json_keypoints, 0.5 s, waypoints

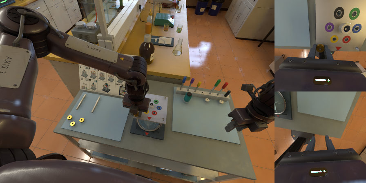R 431 -280 272, 0 0 -100, 36 -93 0, 34. L 423 117 192, 0 1 -100, 3 -100 -1, 27. Base. Camera 129 21 748, 60 19 -78, 29 -96 0
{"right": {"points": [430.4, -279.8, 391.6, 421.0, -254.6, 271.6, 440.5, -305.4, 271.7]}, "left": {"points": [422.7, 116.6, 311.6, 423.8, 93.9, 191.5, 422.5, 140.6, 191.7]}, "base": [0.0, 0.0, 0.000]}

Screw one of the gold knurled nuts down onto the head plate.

{"right": {"points": [430.3, -280.1, 391.5, 421.0, -254.9, 271.4, 440.4, -305.7, 271.6]}, "left": {"points": [422.2, 117.8, 312.0, 413.7, 113.0, 191.9, 431.8, 122.5, 192.0]}, "base": [0.0, 0.1, 0.000]}
